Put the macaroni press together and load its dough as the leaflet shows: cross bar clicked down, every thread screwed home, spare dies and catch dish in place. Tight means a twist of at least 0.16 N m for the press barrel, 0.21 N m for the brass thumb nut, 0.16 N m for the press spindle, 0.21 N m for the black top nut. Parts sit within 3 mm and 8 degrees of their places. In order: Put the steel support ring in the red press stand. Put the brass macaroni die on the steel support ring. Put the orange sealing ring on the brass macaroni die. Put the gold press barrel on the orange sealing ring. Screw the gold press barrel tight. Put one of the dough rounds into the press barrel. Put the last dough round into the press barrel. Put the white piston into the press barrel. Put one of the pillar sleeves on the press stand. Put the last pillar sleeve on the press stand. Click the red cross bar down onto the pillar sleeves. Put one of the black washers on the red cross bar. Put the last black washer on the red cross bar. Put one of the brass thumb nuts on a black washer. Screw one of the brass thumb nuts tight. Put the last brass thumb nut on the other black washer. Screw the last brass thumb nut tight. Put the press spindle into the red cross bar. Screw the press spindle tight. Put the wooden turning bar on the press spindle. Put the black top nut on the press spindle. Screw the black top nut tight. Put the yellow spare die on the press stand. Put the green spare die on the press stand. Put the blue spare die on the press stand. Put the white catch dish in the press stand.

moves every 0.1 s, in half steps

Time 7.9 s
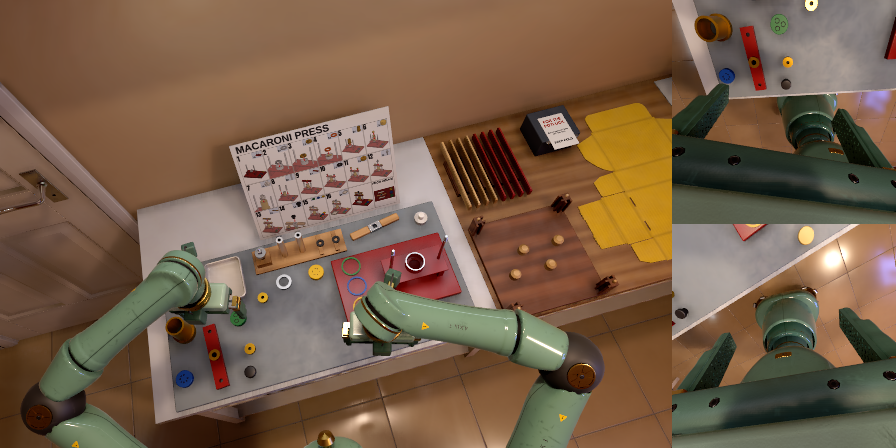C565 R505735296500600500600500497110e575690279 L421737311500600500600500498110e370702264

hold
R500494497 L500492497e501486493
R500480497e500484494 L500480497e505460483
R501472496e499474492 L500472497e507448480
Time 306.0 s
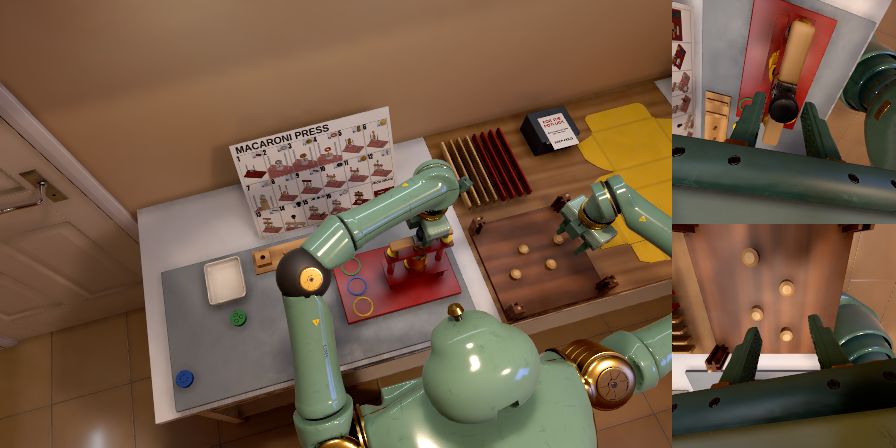C565 R621767363500600500547500412050e672724312 L531743357500600500542500409039e473686313

L500498500500394500500e500500500
L500500500500394500500e501498499
L499500499500394500500e504496498
L500498497500394500500e501498499
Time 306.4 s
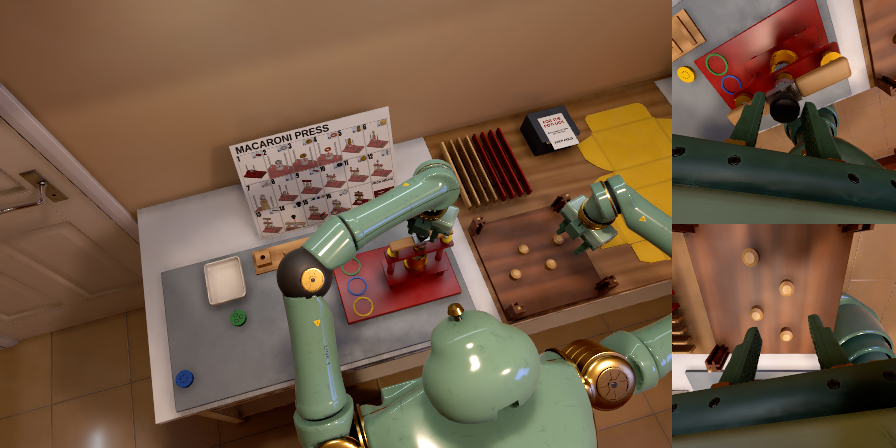C565 R621767363500600500547500412050e672724312 L530743357500600500595500469039e474685313

L501498499500394500500e499500499
L500498500501394499500e499502501
L499500499501394499500e496500499
L499500499499394499500e500500500
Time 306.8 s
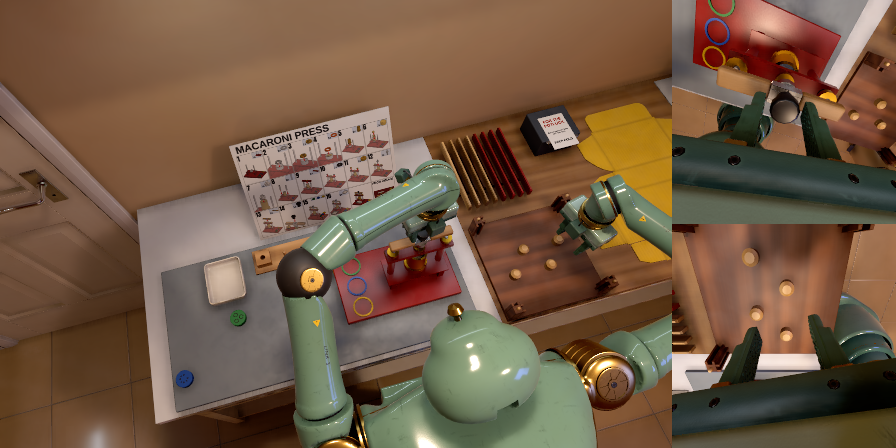C565 R621767363500600500547500412050e672724312 L530743357500600500588500548039e473685313

L501498499499394499500
L501500499500400500477
L501498499501432501500
L501498499501470499500
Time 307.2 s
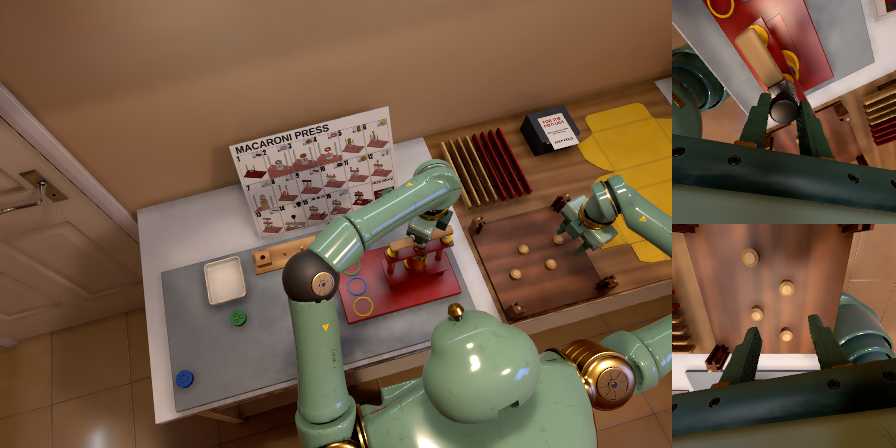C565 R621767363500600500547500412050e672724312 L531743357500600500544500590028e477681310

L499498499501496499500
L499498499500516500500
L499498499500554500500
L499498499501590499500
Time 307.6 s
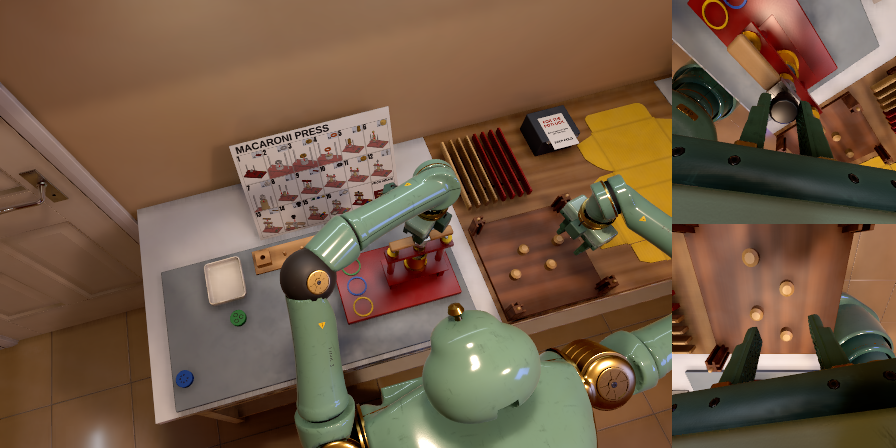C565 R621767363500600500547500412050e672724312 L531743357500600500567500575028e475683311

L499498499500604500500
L499498499500606500500
L499498499500606500500
L499498499500606500500
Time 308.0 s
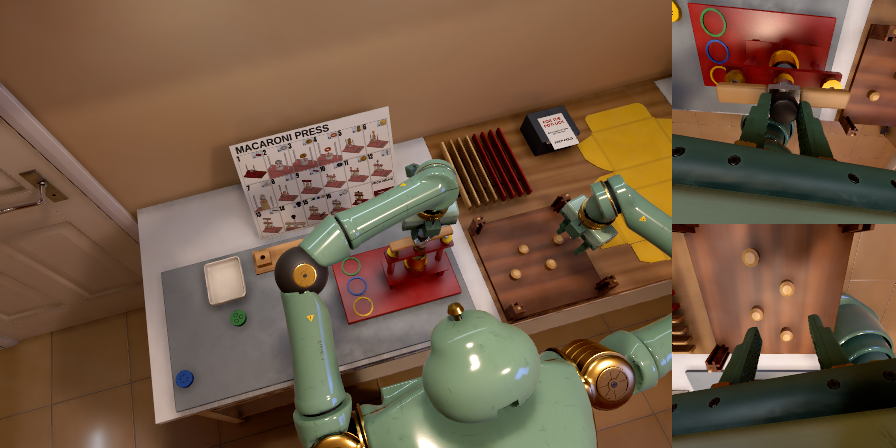C565 R621767363500600500547500412050e672724312 L530743357500600500600500502028e471692316

L500498497500608500500
L500498497500608500500e494550522
L500498497500606500500
L500498497500606500500
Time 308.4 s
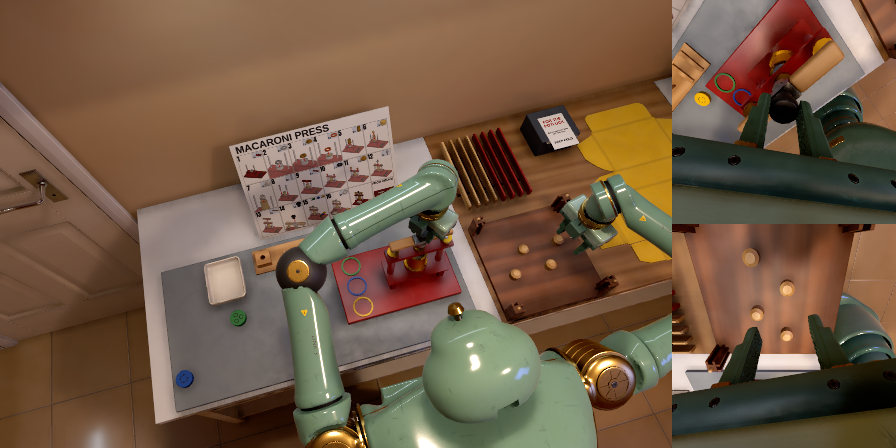C565 R621767363500600500547500412050e672724312 L530743358500600501569500428028e470702321

L500498497500606500500
L500498497500606500500
L500498497500606500500
L500498497499606499500e503522505
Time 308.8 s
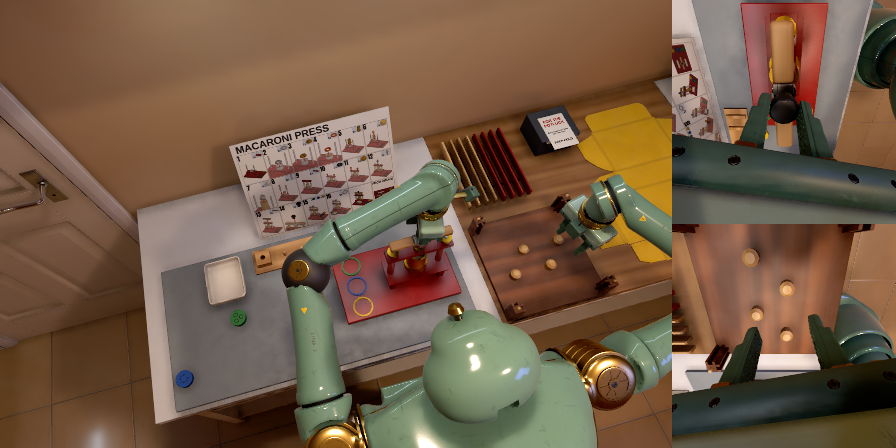C565 R621767363500600500547500412050e672724312 L530744358500600501494501400028e471710323

L500498497499606499500e503508503
L500498497500606500500e501504501
L500498497500606500500e500500500
L500498497500606500500e500500500
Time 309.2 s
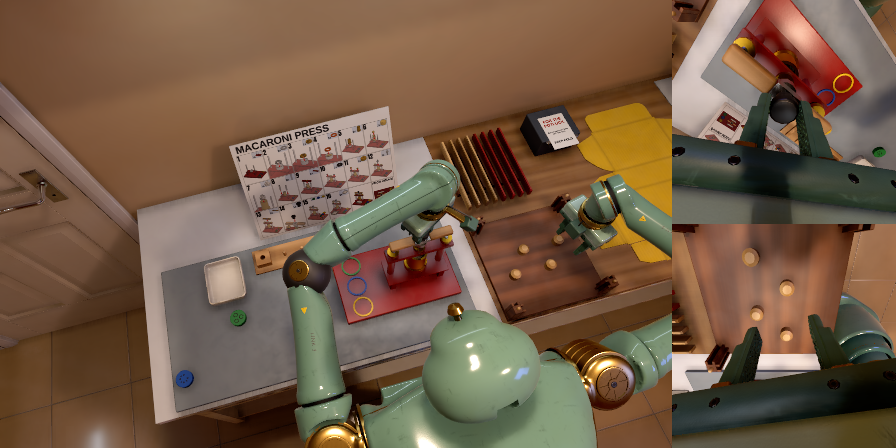C565 R621767363500600500547500412050e672724312 L530744358501600500423501436028e471712324

L500498497500608500500e499498499
L500498497500608500500e499496499
L500498497500606500500e500500500
L500498497500606500500e500502500
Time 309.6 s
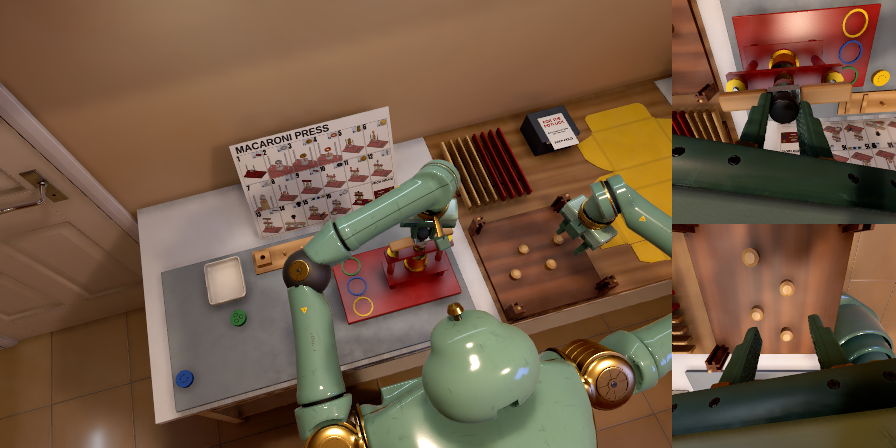C565 R621767363500600500547500412050e672724312 L530744358500600500401500513028e471712324

L500498497500606500500e499498499
L500498497500606500500e499496499
L500498497500608500500e500500500
L500498497500608500500e500500500
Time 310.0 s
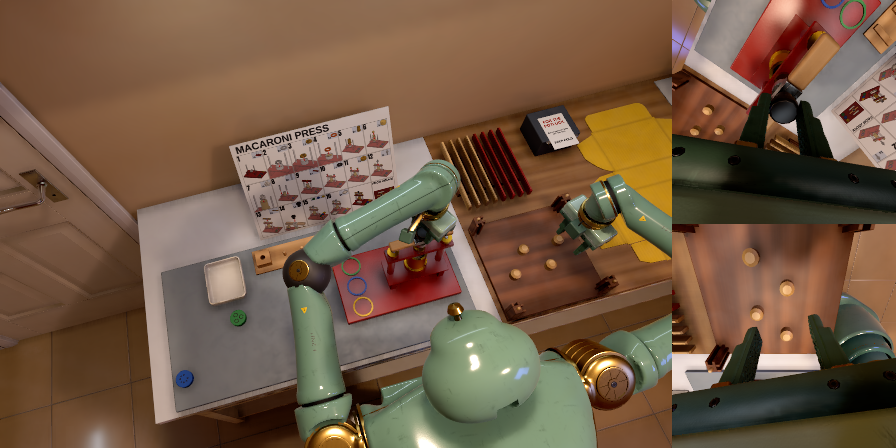C565 R621767363500600500547500412050e672724312 L530744358500600500443500582028e471712324

L500498497500606500500e501506501
L501498496500606500500
L501498496500606500500
L500498497499600499500e509522505
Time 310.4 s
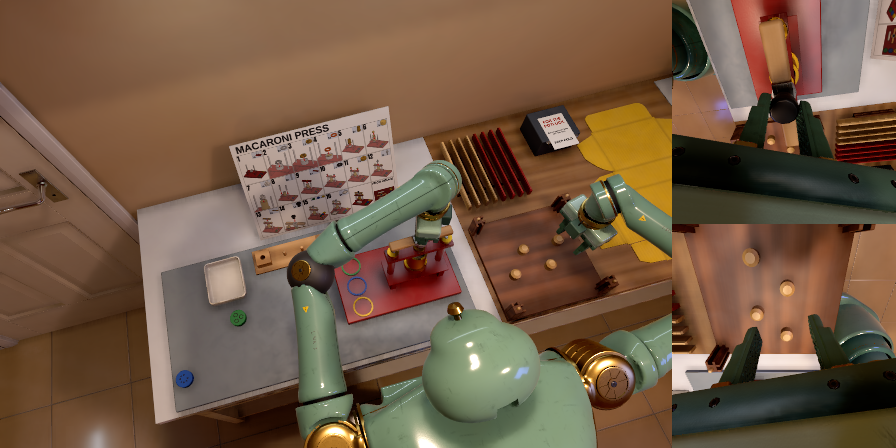C565 R621767363500600500547500412050e672724312 L530744358500600501520500598028e473716325

L500498497499562499500
hold
L500498497499502499500
hold
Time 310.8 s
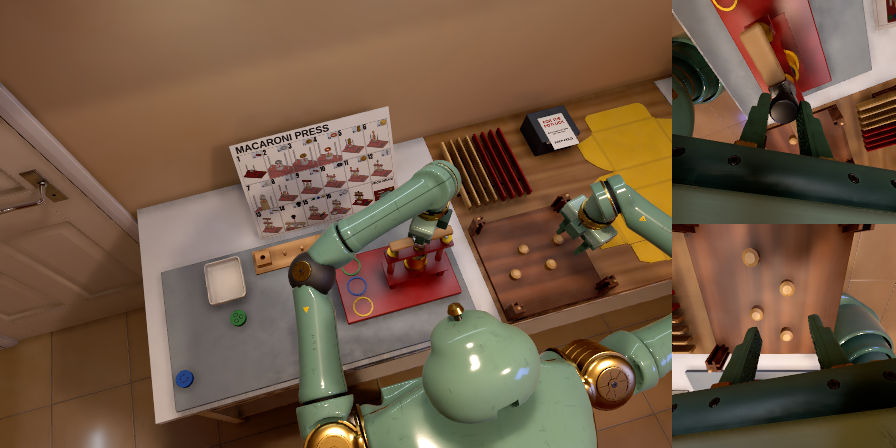C565 R621767363500600500547500412050e672724312 L530744358500600500537500593028e473718325

L500498497500500500510
L501498496500494500500
L500498497500480500500
L500498500500444500500
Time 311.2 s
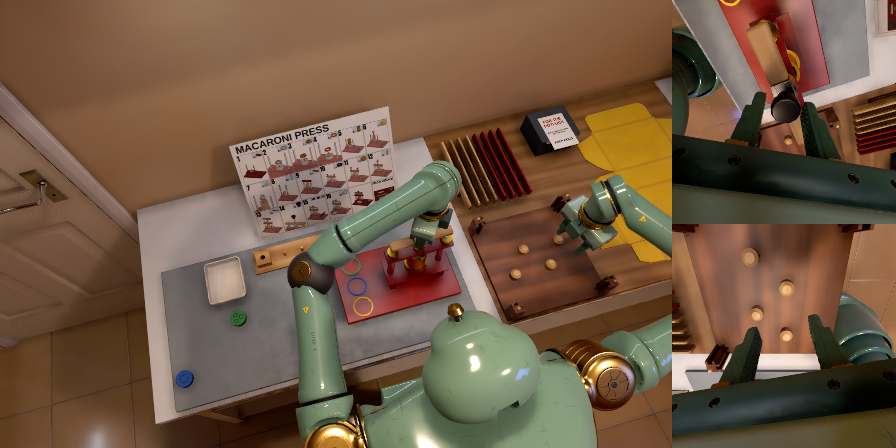C565 R621767363500600500547500412050e672724312 L530744357500600500525500597038e473717325

L500498500500410500500
L500498497500396500500
L499498499500394500500
L499498499500396500500
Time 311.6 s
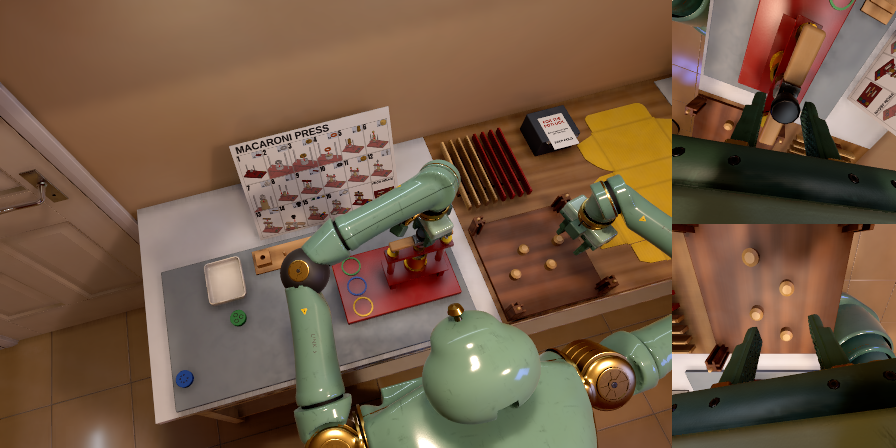C565 R621767363500600500547500412050e672724312 L530743357500600500448500586038e471708323

L500498500501396499500
L501498499501394499500
L500498497500394500500
L499498499500394500500
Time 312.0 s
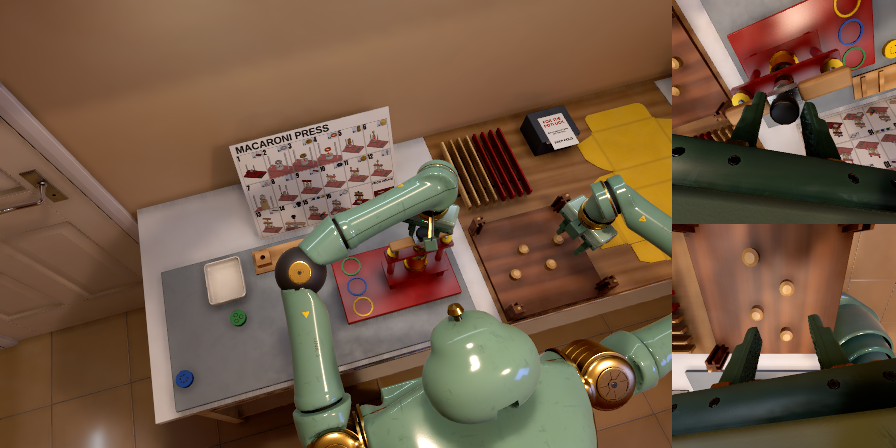C565 R621767363500600500547500412050e672724312 L530743357500600500402500521038e470699319

L500498500500394500500
L500498500500394500500e507454477
L499498499500394500500
L499498499500394500500
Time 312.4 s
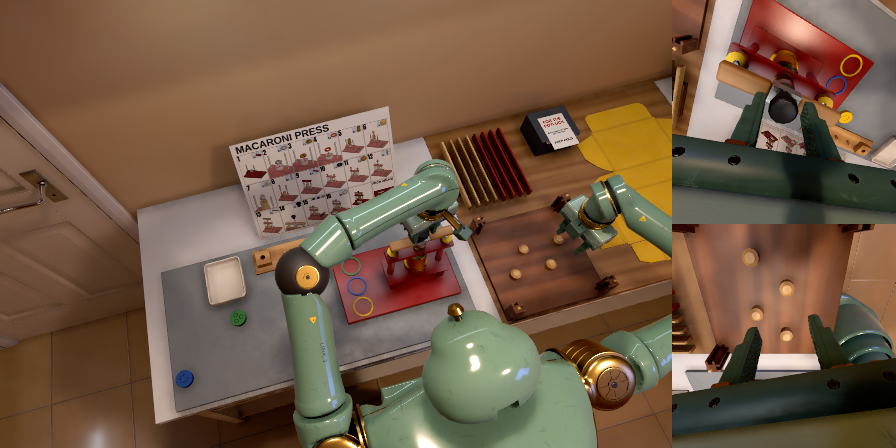C565 R621767363500600500547500412050e672724312 L531743357500600500418500442038e472689315

L500498500500394500500e508480488
L500498500500394500500e504492496
L500498500500394500500e499500499
L500498497500396500500e499502501
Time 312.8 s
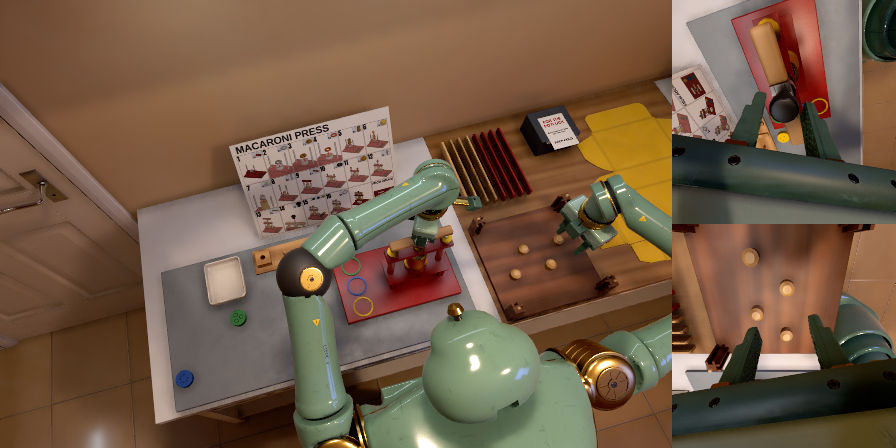C565 R621767363500600500547500412050e672724312 L531743357500600500487500401038e473686314

L500500497500394500500e500500500
L500500500500394500500e503496497
L500500500500394500500e501498499
L499498499500394500500e501500501
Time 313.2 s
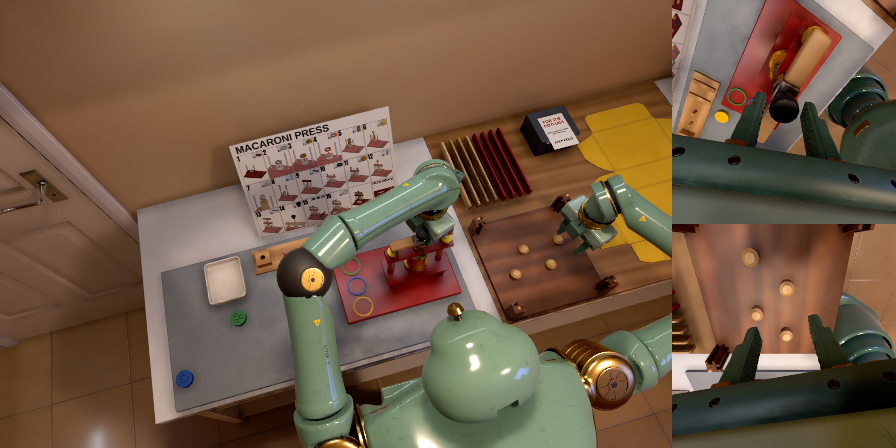C565 R621767363500600500547500412050e672724312 L531743357500600500563500423038e473686313

L500498497500394500500e497502500
L500500497500394500500e499502501
L500500500500394500500e500500500
L500500500500394500500e501502501
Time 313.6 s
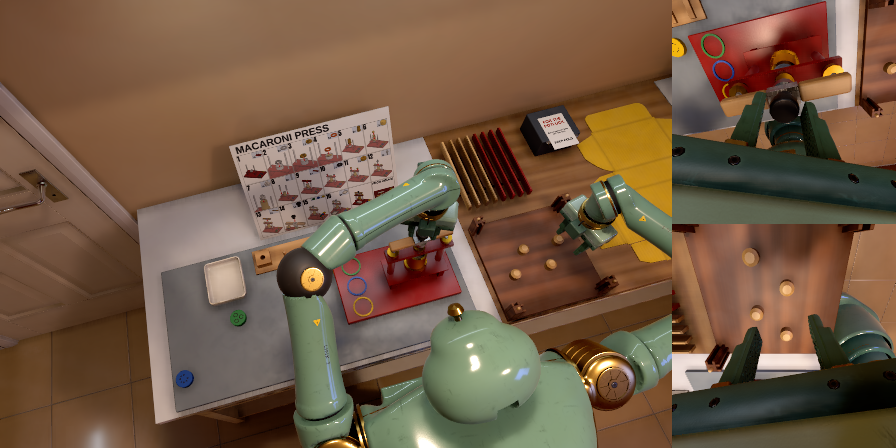C565 R621767363500600500547500412050e672724312 L531743357500600500600500494038e474686313

L500500497501394499500e496500499
L499498499501394499500e497500500
L499498499499394499500e503498500
L501500499499394499500e507488493
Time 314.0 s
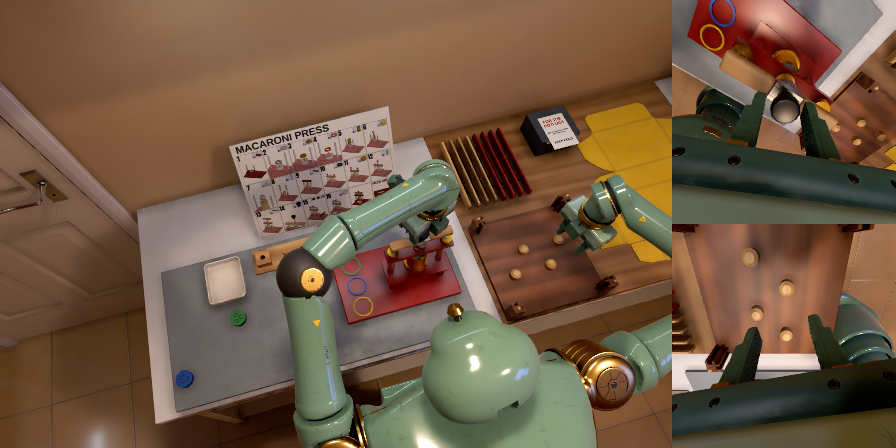C565 R621767363500600500547500412050e672724312 L530744357500600500573500569038e473686313

L501498499500400500477
L501498499500432500500
L501498499503470500500
L500498497501496499500
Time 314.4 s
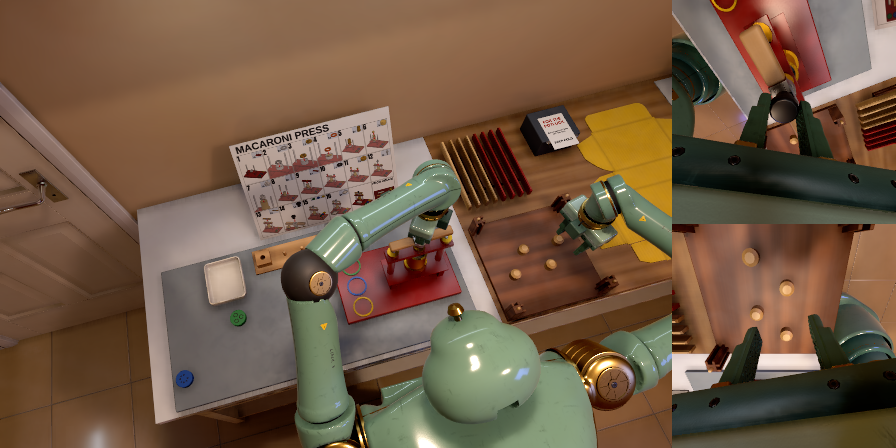C565 R621767363500600500547500412050e672724312 L531743357500600500538500592028e476681311

L499498499500516500500
L499498499500556500500
L499498499500592500500
L499498499500606500500
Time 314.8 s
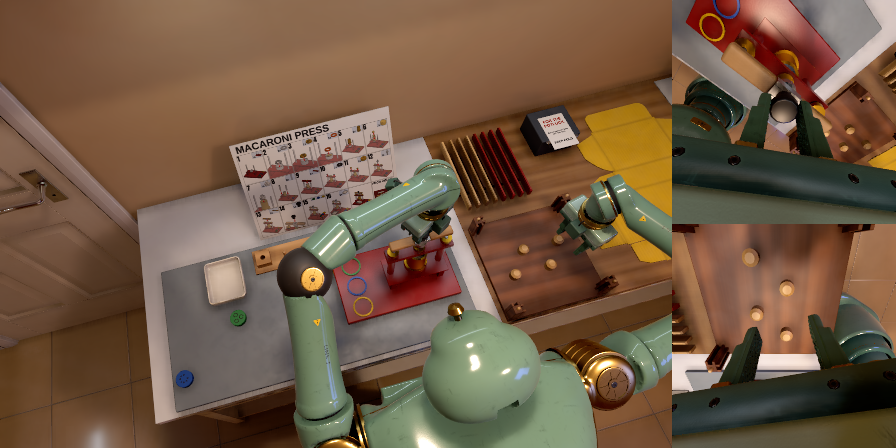C565 R621767363500600500547500412050e672724312 L531743357500600500578500562028e474686313

L499498499500608500500
L499500499500606500500
L499500499499606499500
L500500497500608500500
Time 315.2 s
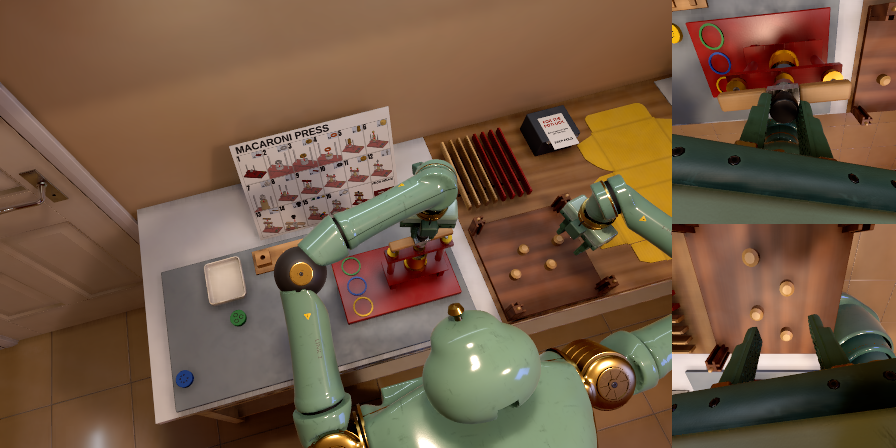C565 R621767363500600500547500412050e672724312 L530743357500600500599500485028e470695318

L500500497500608500500
L500500497500608500500
L500500497500608500500e503550518
L500500497499608501500
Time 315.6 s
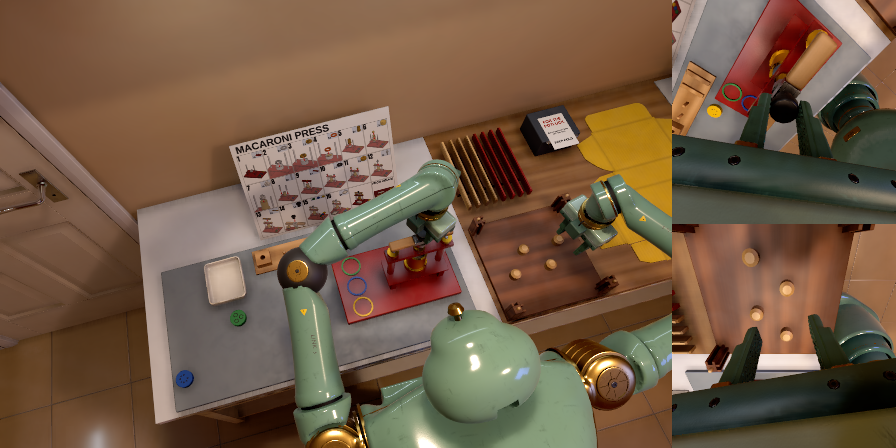C565 R621767363500600500547500412050e672724312 L530744358500600500555500416028e470705322

L500500497500608500500
L501500496499606499500
L500500497500606500500e507518507
L501500496500608500500e500502500
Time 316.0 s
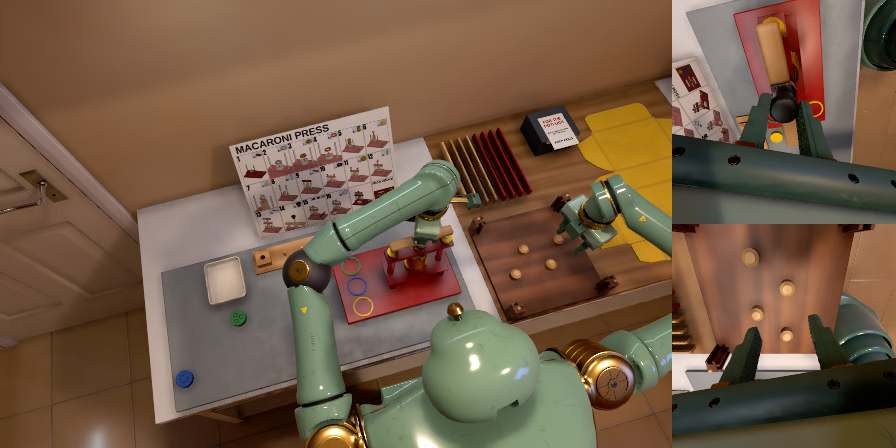C565 R621767363500600500547500412050e672724312 L530744358500600501475501403028e471712324

L500500497500608500500e500498500
L500500497500608500500e500500500
L500500497500608500500e500498500
L500500497500606500500e500498500
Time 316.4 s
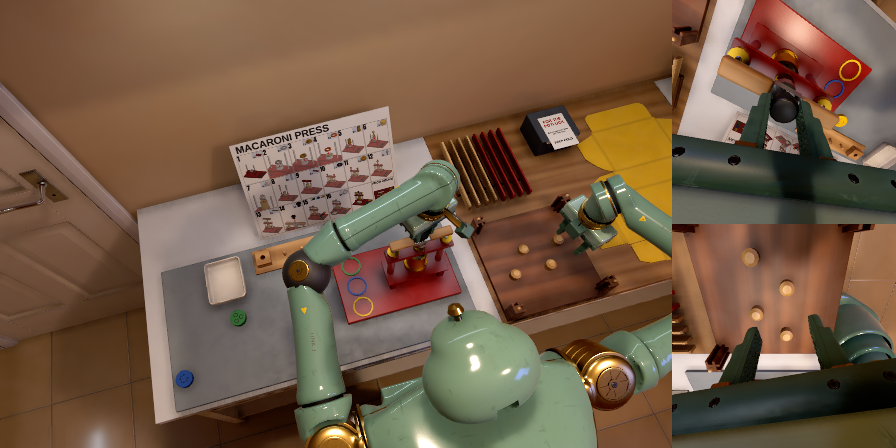C565 R621767363500600500547500412050e672724312 L530744358500600501412501453028e471712324

L500500497500606500500e501500501
L500500497500608500500e501502501
L500500497500608500500e501502501
L500500497500608500500e500498500
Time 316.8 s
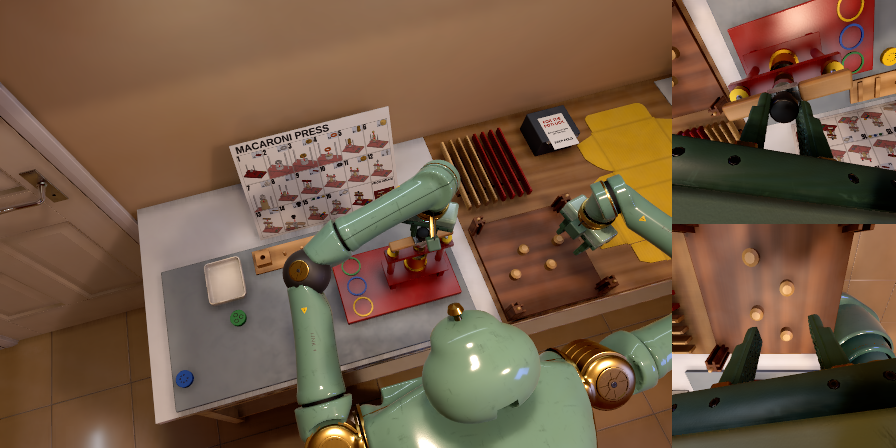C565 R621767363500600500547500412050e672724312 L530744358500600500406500533028e471712324

L500500497500608500500e500498500
L500500497500608500500e500500500
L500500497500608500500e500502500
L500500497500608500500e501504501
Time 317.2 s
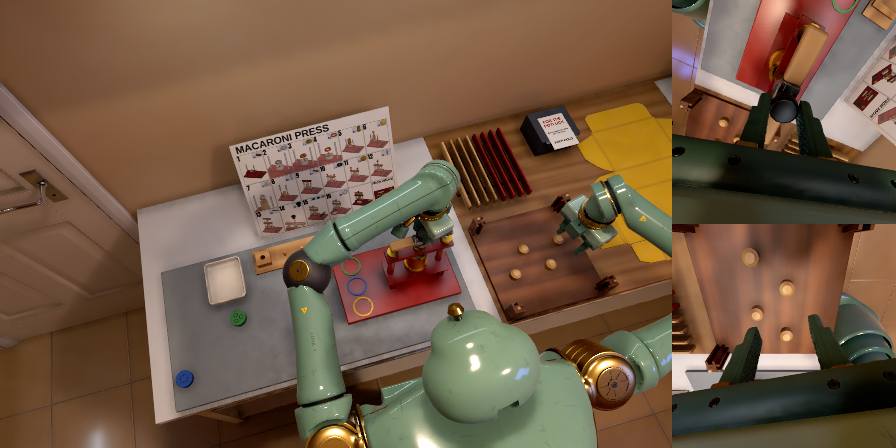C565 R621767363500600500547500412050e672724312 L530744358500600500461500592028e471712324

L500500497500608500500
L500500497500608500500
L500500497499600499500
L500500497499562499500
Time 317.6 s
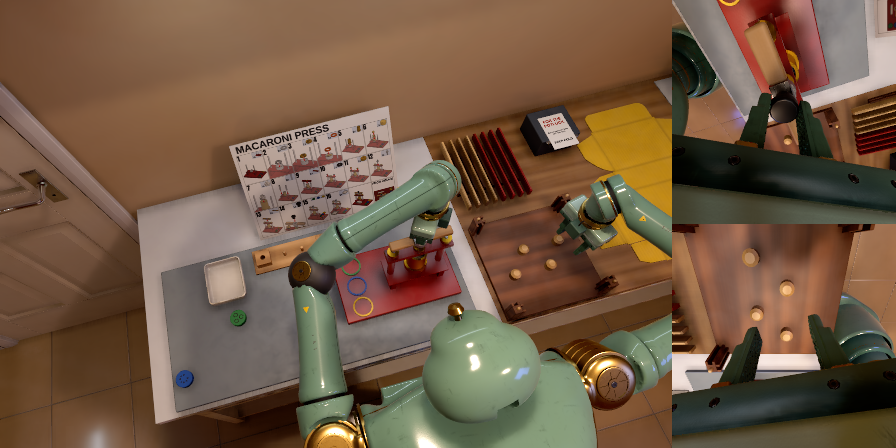C565 R621767363500600500547500412050e672724312 L530744358501600500535500594028e473718325

L500500497500520500500
hold
hold
L500500497500492500511
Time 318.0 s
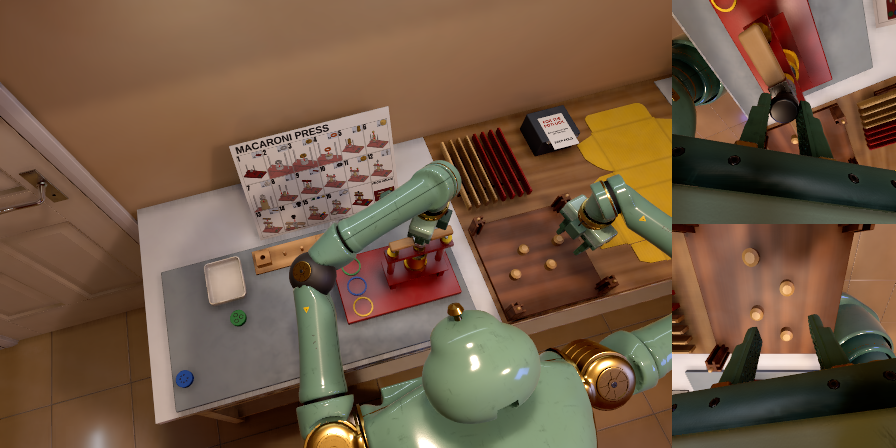C565 R621767363500600500547500412050e672724312 L530744358501600500538499592028e473718325

L500500497500480500500
L500500497500448500500
L499498499500414500500
L500498500500400500500
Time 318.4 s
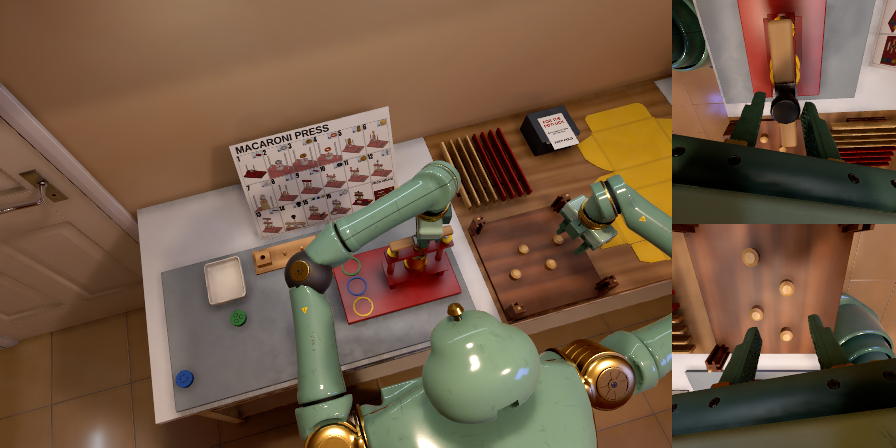C565 R621767363500600500547500412050e672724312 L530744357500600500491500600039e472715324

L500498500500398500500
L499498499500398500500
L499498499500398500500
L500498500500398500500
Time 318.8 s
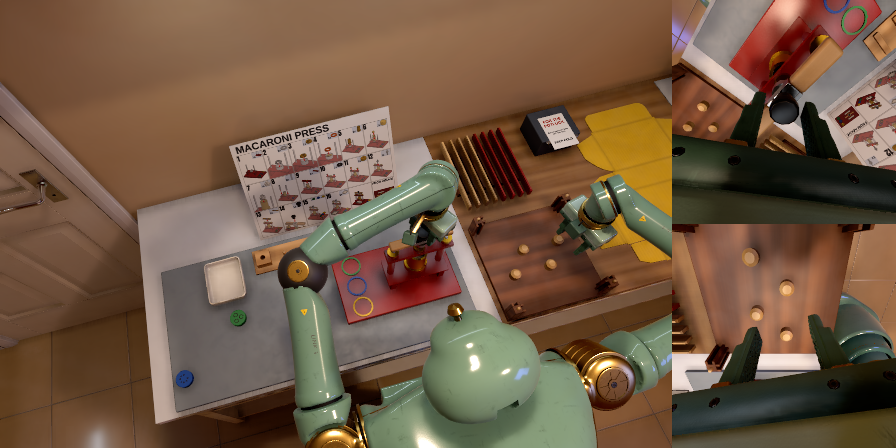C565 R621767363500600500547500412050e672724312 L530744357500600500423500564039e470705322

L501498499500398500500
L500498497501400499500
L499498499501398499500
L497498500500398500500
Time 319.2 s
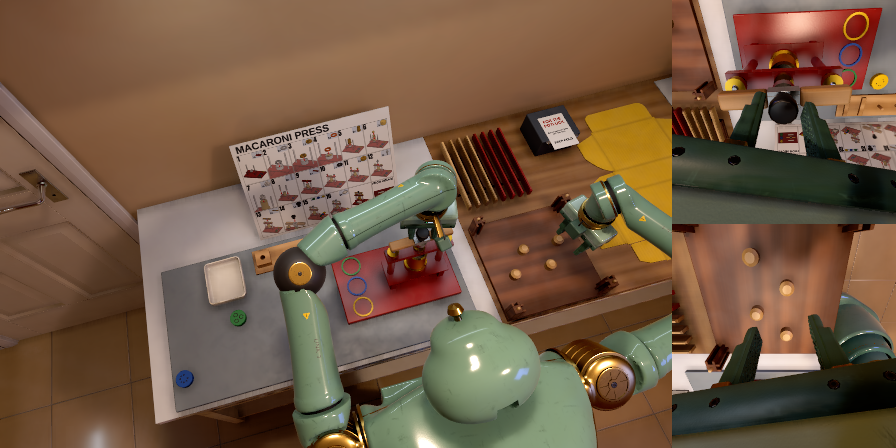C565 R621767363500600500547500412050e672724312 L530744357501600500401501490039e470696318

L500498500500400500500e514454481
L500498500500400500500
L499498499500398500500
L499498499500398500500e508482491
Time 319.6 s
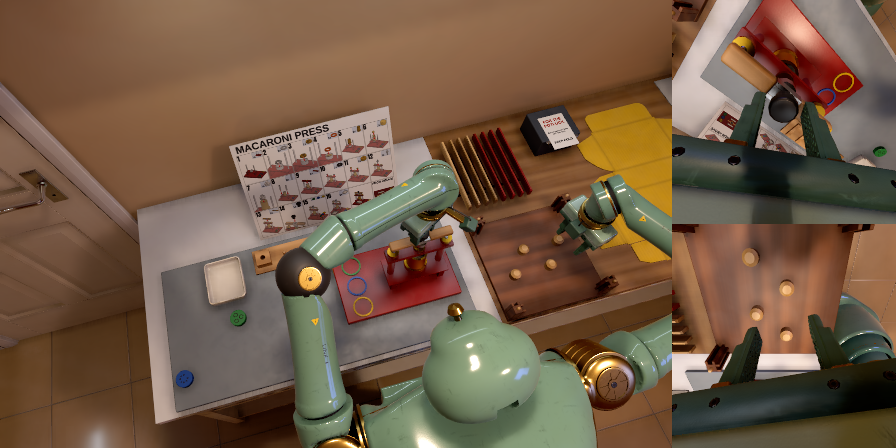C565 R621767363500600500547500412050e672724312 L530744357500600500437500422039e473687314

L501498499500398500500e501494496
L501498499500400500500e501498499
L500500497500406500477e500500500
L499500499500436500500
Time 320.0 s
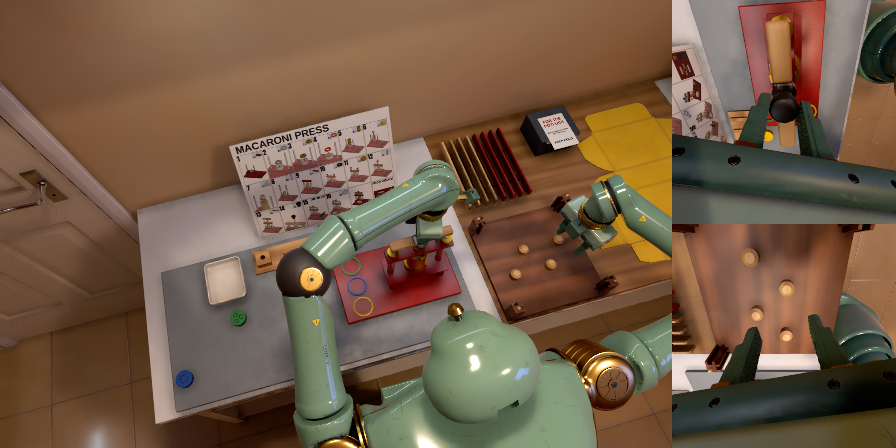C565 R621767363500600500547500412050e672724312 L530744357500600500504500400028e473686314

L499500499500470500500
L499500499500496500500
L500500500500516500500
L499500499500548500500
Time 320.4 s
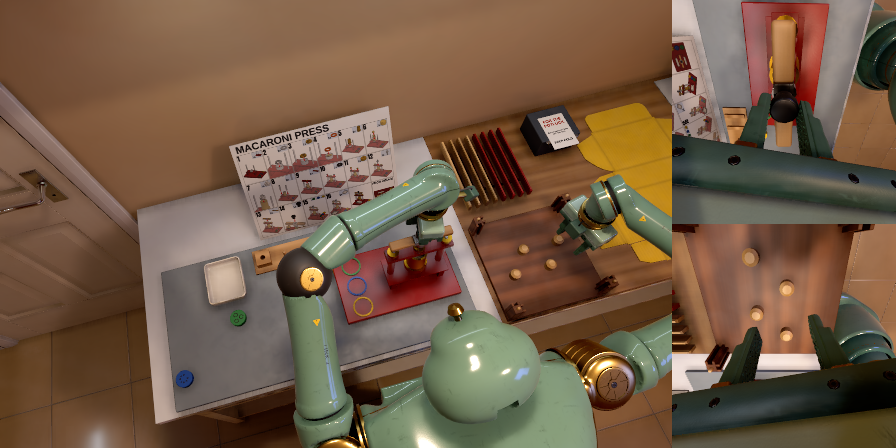C565 R621767363500600500547500412050e672724312 L530744357500600500501500400028e473686314

L499500499500580500500
L499500499500592500500
L499500499500594500500
L499500499499594499500
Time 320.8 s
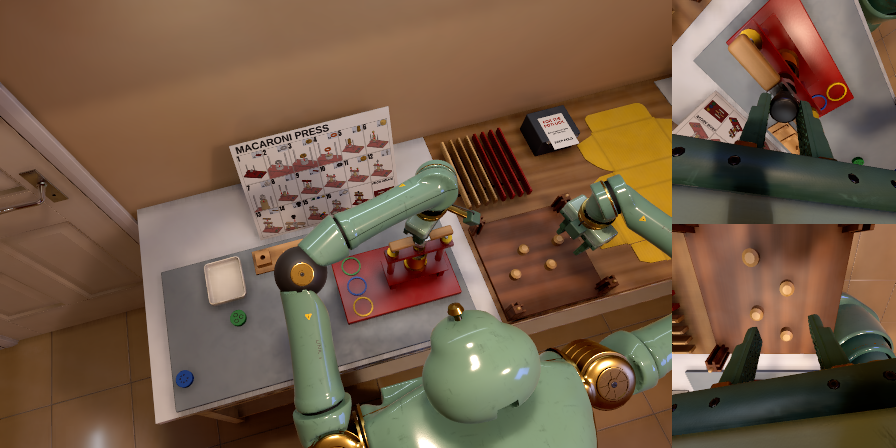C565 R621767363500600500547500412050e672724312 L530744357500600501436500423028e471694318

L499500499499594499500
L500500497500594500500
L500500497500594500500
L500500497500594500500
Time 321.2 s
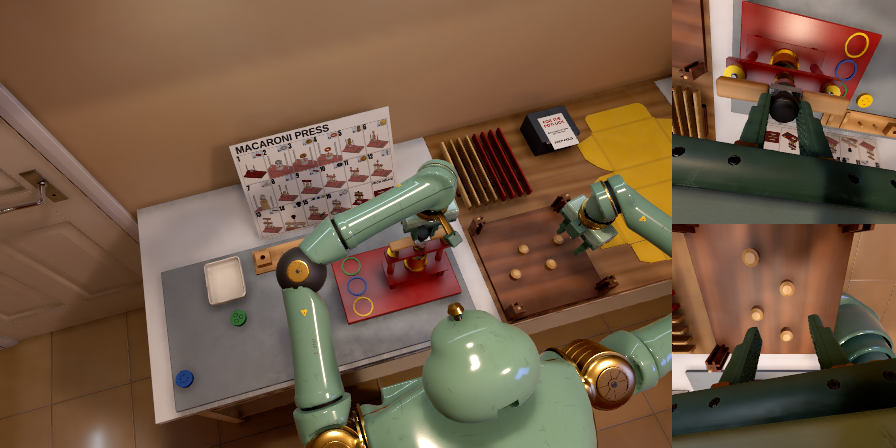C565 R621767363500600500547500412050e672724312 L530744358501600500401501485028e470703321

L500500497500594500500
L500500497500594500500
L500500497500592500500
L500500497500578500500
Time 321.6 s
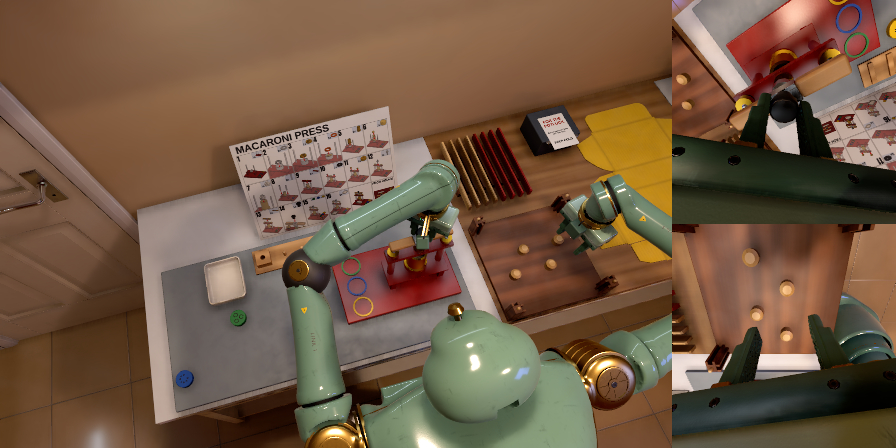C565 R621767363500600500547500412050e672724312 L530744358500600500414500552028e471711324

L500500497500562500500e503510503
L500500497500556500500
L498500496500552500500e500496500
L498500496500534500500
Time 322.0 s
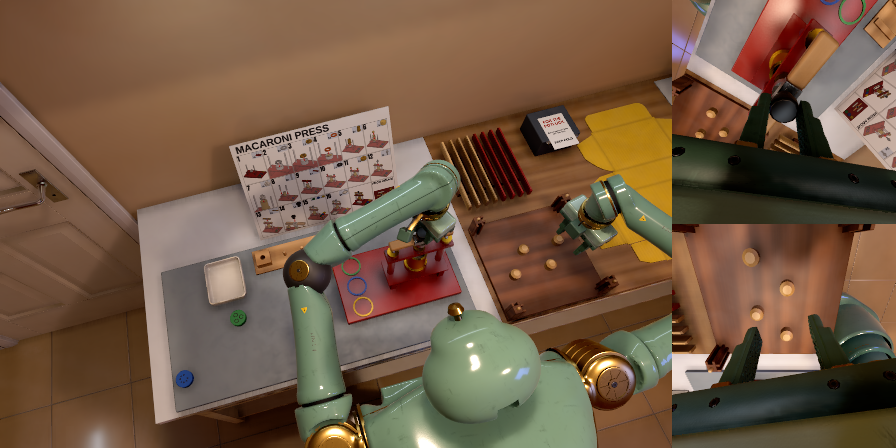C565 R621767363500600500547500412050e672724312 L530744358501600500440500580028e471712324

hold
hold
L501498499500500500511
L503494497
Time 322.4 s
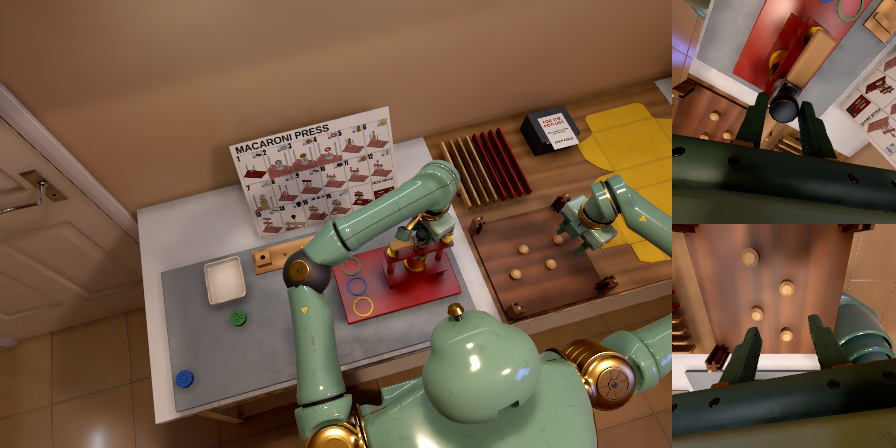C565 R621767363500600500547500412050e672724312 L530744358501600501442500581039e471712324

L503476497500498500500
L498460496500496500518
L481466486500492500500
L462482474500486500500
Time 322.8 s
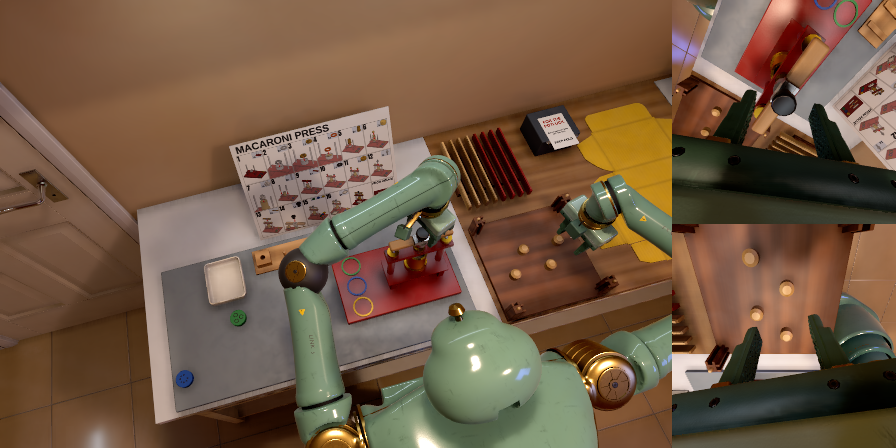C565 R621767363500600500547500412050e672724312 L528737355500600501438500579057e470707322

L443508465499478501500
L430532462497472500500
L426546466499468499500
L426550475499466501500
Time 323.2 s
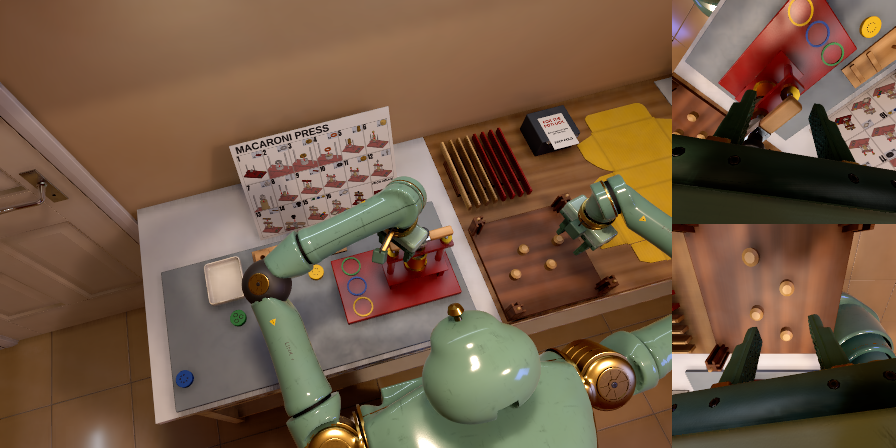C565 R621767363500600500547500412050e672724312 L513745348501600501423500563057e453709317

L431552482499466501500
L437552487499466501500
L437552492499466501500
L439552497500468500500
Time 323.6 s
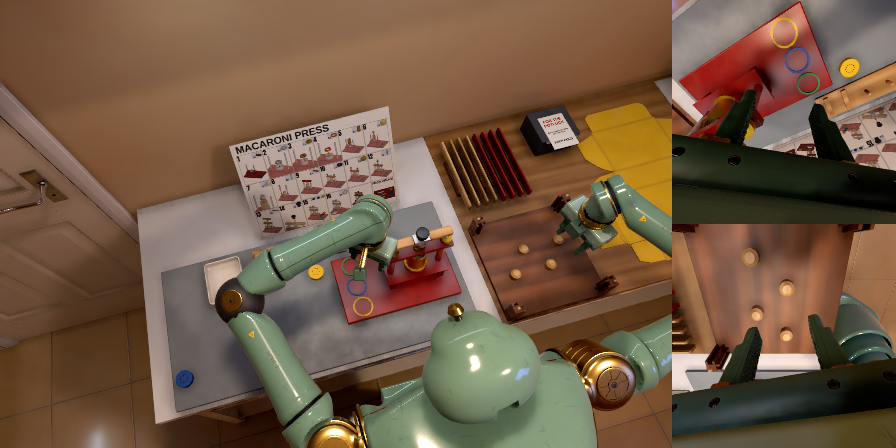C565 R621767363500600500547500412050e672724312 L498756346500600500409500541057e440716311

L442552499500468500500
L444552503500466500500
L442554508500466500500
L443554511500468500500
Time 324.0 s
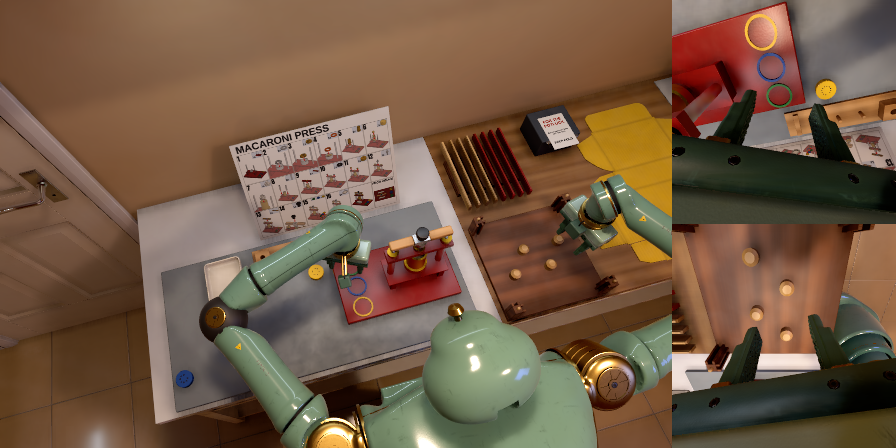C565 R621767363500600500547500412050e672724312 L485769347500600500401500516057e430724305

L444556515500468500500
L444560518499466501500
L445564523499466501500
L445568526501468501500e489550482
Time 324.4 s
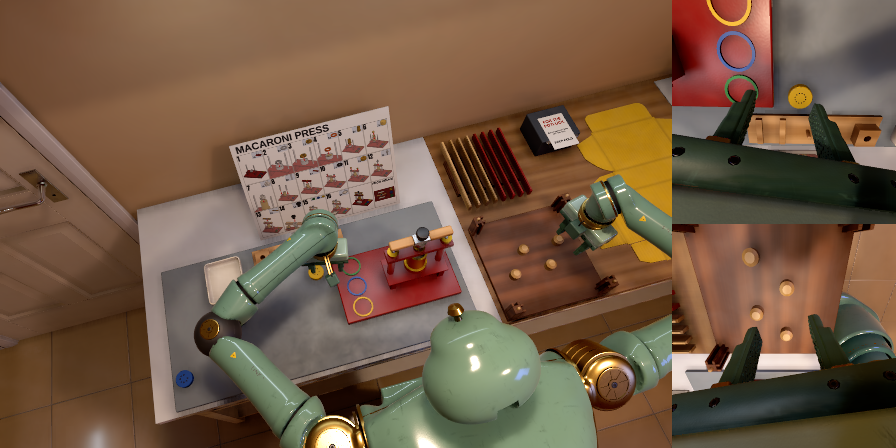C565 R621767363500600500547500412050e672724312 L473783352500600499400500490057e426732300

L451570526503472500500
L460566524501476501500
L477554517501482501500
L489540509503490500500
